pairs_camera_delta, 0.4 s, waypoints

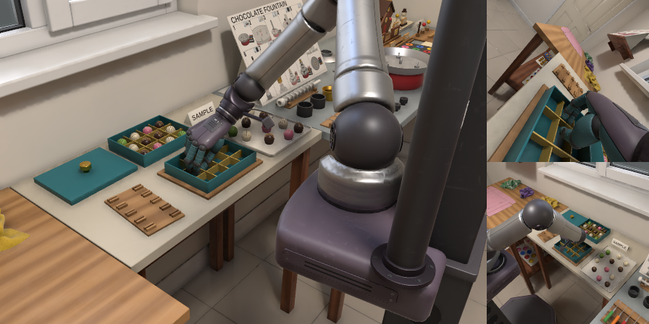R -108 15 1205, -31 79 53, -63 25 -74, 12, tips 15 34 124, 24 60 125, 6 60 125, -9 40 65, -21 38 58. Camera 1430, 2 -85 -52

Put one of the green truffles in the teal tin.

position x=+0 y=-45 z=-28 grip=-1 thumb thumb_x=+0 thumb_y=+0 thumb_z=+0 index index_x=+0 index_y=+0 index_z=+0 middle middle_x=+0 middle_y=+0 middle_z=-1 ring ring_x=-1 ring_y=+0 ring_z=+1 little little_x=+0 little_y=+1 little_z=+1
